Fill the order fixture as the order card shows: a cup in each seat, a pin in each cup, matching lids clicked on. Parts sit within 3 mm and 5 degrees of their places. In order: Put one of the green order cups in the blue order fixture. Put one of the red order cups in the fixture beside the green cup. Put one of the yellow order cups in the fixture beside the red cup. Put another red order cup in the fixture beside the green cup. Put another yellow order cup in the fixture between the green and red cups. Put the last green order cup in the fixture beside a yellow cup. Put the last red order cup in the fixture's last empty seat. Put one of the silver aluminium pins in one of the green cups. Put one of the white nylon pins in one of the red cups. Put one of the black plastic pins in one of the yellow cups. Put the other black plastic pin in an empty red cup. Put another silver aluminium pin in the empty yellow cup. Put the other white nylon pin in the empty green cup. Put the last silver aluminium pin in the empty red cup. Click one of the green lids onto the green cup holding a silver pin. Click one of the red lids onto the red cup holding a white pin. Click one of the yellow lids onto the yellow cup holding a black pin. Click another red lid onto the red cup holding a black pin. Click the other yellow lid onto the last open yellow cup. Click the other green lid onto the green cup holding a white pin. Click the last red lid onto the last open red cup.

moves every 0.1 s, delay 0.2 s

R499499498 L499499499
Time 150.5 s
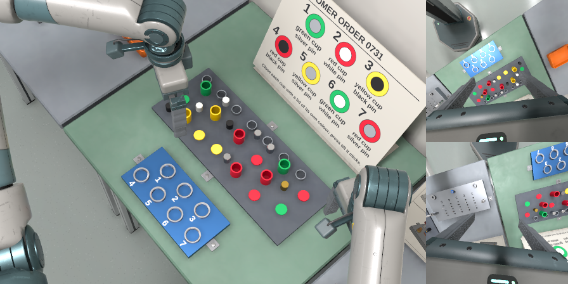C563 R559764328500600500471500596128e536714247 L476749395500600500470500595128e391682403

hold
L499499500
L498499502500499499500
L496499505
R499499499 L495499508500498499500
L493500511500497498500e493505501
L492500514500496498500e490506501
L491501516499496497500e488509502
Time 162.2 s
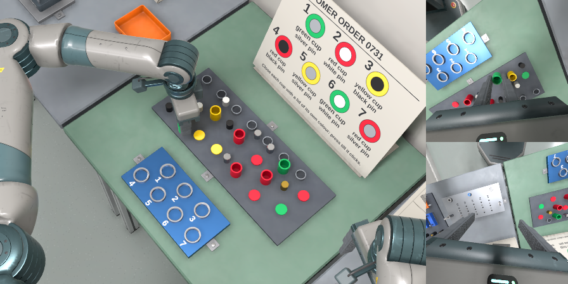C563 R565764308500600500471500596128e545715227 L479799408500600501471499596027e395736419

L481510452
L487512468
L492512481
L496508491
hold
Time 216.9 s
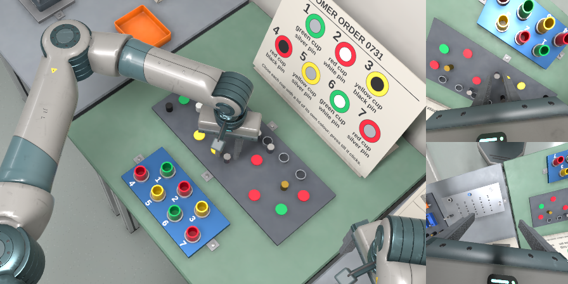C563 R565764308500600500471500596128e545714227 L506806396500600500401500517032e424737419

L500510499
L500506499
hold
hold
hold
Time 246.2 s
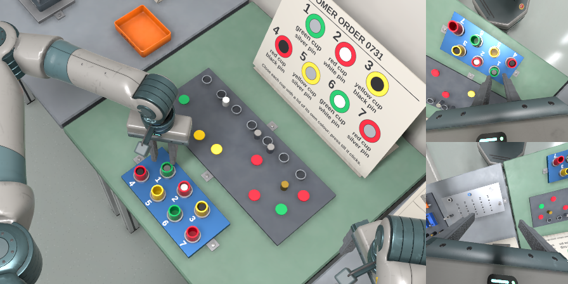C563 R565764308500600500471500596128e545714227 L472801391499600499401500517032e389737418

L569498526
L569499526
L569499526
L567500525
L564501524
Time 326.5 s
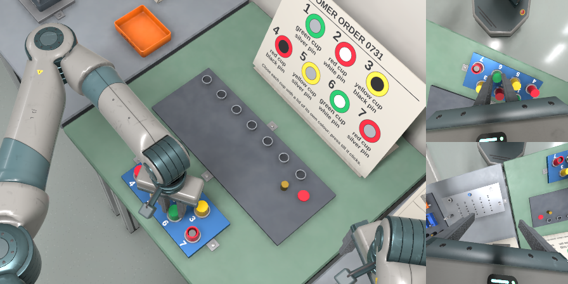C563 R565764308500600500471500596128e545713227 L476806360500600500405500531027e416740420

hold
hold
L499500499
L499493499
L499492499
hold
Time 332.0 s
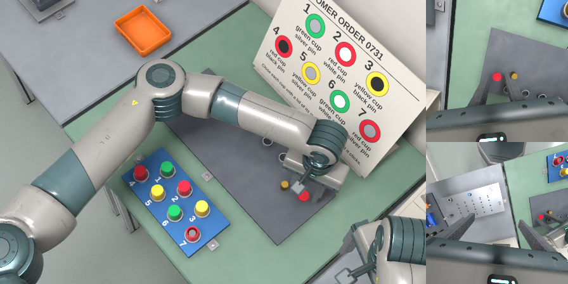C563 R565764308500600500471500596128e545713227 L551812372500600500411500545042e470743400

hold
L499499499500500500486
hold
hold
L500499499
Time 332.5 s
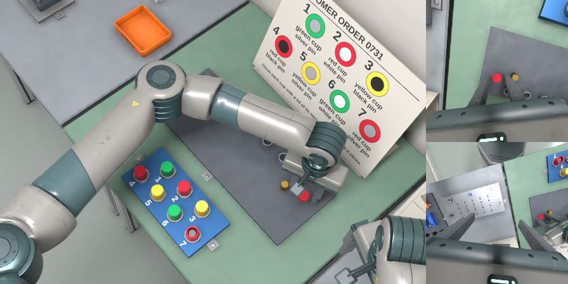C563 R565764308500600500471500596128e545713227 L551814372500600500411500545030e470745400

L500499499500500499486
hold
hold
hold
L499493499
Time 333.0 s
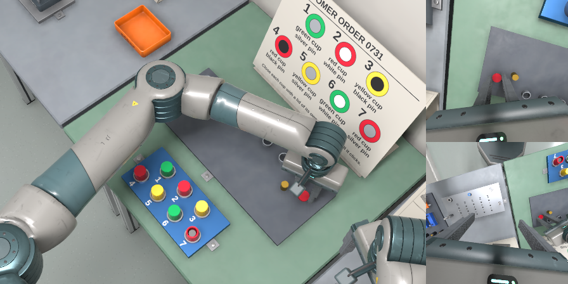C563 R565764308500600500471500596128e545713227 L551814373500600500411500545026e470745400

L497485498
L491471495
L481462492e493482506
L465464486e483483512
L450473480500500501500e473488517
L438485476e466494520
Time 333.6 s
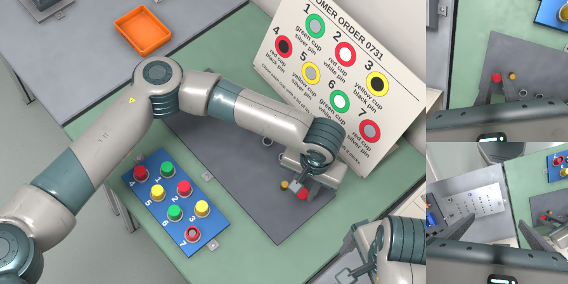C563 R565764308500600500471500596128e545713227 L548807372501600500411501545026e468742402

L433492473
L431497472
L430499472
L430499472
L430500472
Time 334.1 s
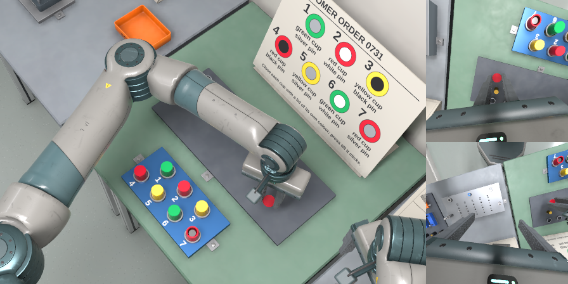C563 R565764308500600500471500596128e545714227 L526800363501600501411501545026e455738410

L432500473e471498511
L436500475
L444501478
L454502481
L467504486
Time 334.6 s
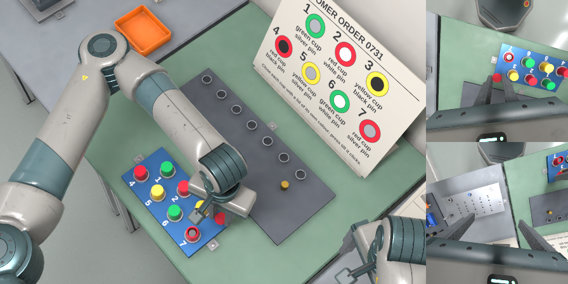C563 R565764308500600500471500596128e545714227 L499800353501600501411501545026e442738415

L479505491
L489504494
hold
L498501498
hold
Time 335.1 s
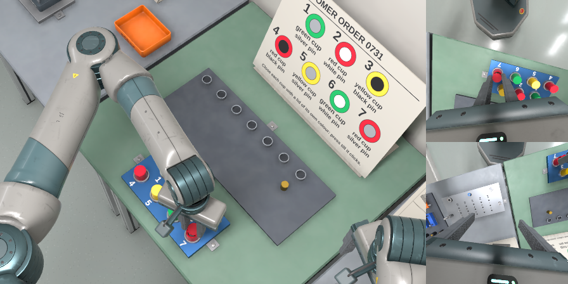C563 R565764308500600500471500596128e545714227 L487802348500600500411500545026e437739416

hold
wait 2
L499500499
L499502499
L499505499
L499507499
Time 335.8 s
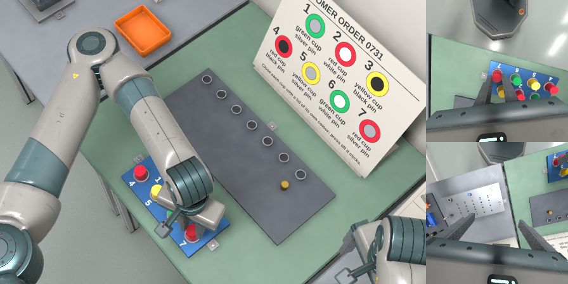C563 R565764308500600500471500596128e545714227 L486803348500600500411500545026e437739416

L500506499
L500504499
L500503498
L499503498
L499504498
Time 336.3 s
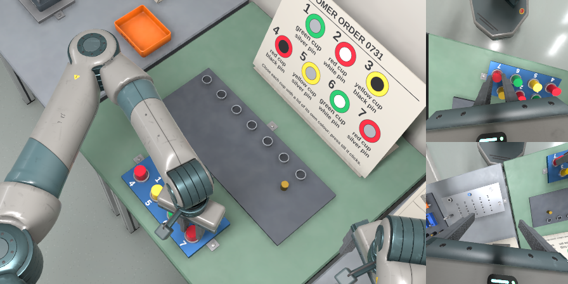C563 R565764308500600500471500596128e545714227 L486805348500600500411500545026e437740416

L499506499
L499508499
L499510499
hold
hold
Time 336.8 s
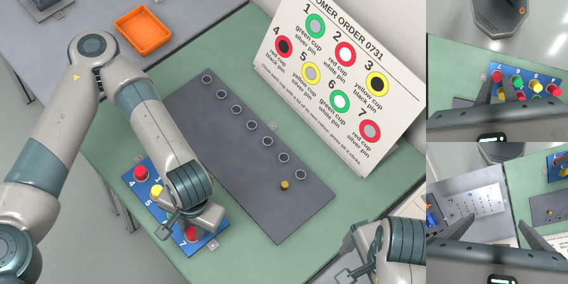C563 R565764308500600500471500596128e545714227 L486806348500600500411500545027e437741416

hold
L500500499
L500493499
L500491499
hold
hold
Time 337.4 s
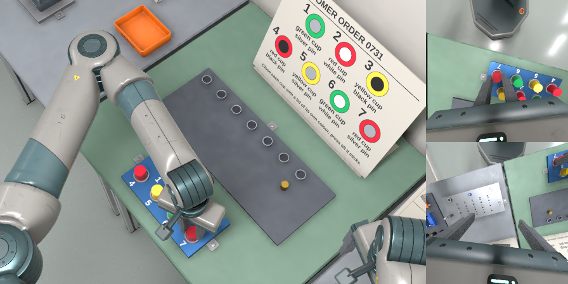C563 R565764308500600500471500596128e545714228 L486806348499600500411499545027e437741416

L499497498
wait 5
L499500499
hold
hold
L499503499
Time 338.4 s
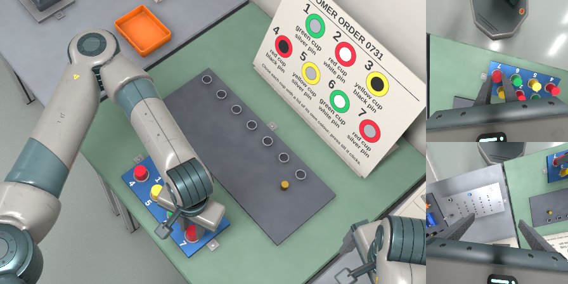C563 R565764308500600500471500596128e545714227 L486804348500600500411500545027e437740416

L499505498
L499505498
hold
hold
L500500499500500500512
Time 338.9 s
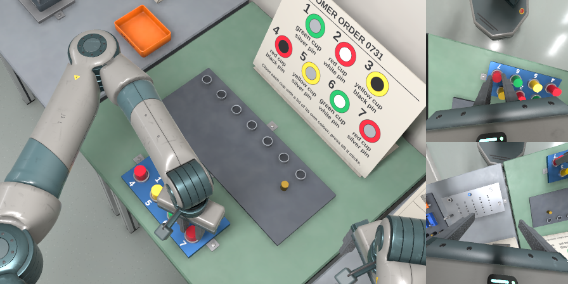C563 R565764308500600500471500596128e545714227 L486805348500600500411500545027e437741416

hold
hold
hold
L499497499
L499492499
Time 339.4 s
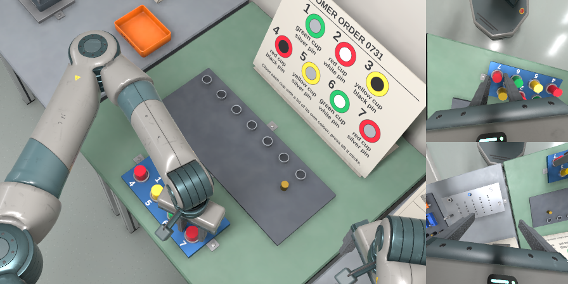C563 R565764308500600500471500596128e545714227 L486806348500600500411500545039e437741416

L500483499500500499540
L501468502500500500540
L503454507500500500527
L509444516
L514441526e490473502
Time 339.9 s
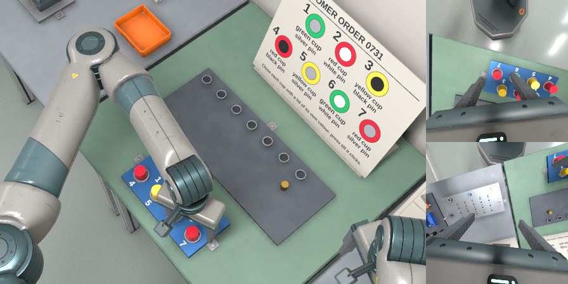C563 R565764308500600500471500596128e545714227 L486800348500600500411500545079e437739416

L518444535
L520450540
L520459538
L517468534
L513478525
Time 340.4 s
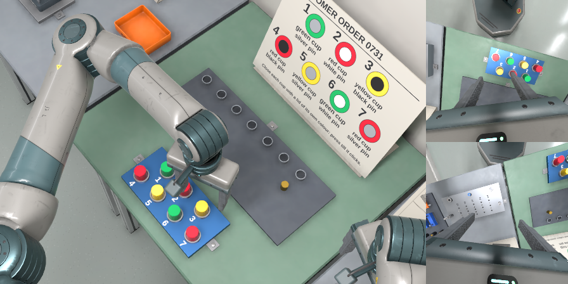C563 R565764308500600500471500596128e545714227 L493778360500600499411500545079e433730417

L509485517
L505491509
L502495504
hold
hold
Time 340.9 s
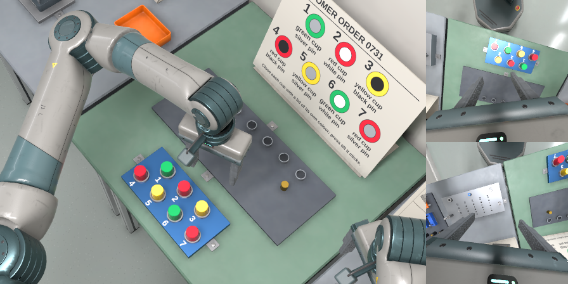C563 R565764308500600500471500596128e545714227 L498771369500600499411500545079e432727417

hold
hold
hold
hold
hold
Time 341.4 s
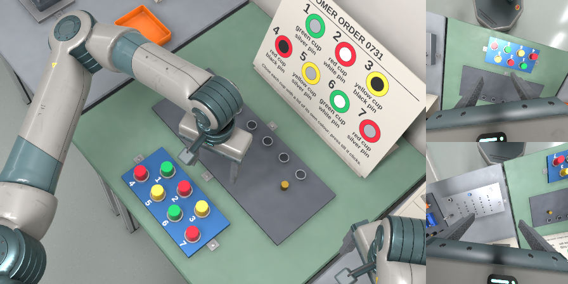C563 R565764308500600500471500596128e545714227 L498771370500600500411500545079e432727417

hold
hold
hold
hold
hold
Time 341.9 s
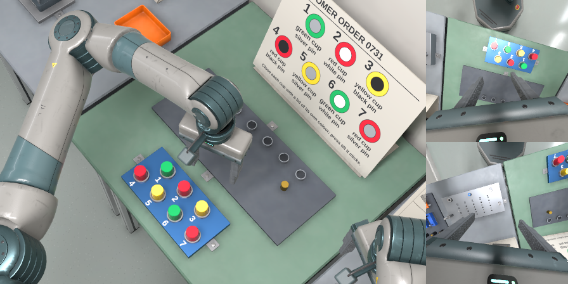C563 R565764308500600500471500596128e545714227 L498771370500600500411500545079e432727417

done
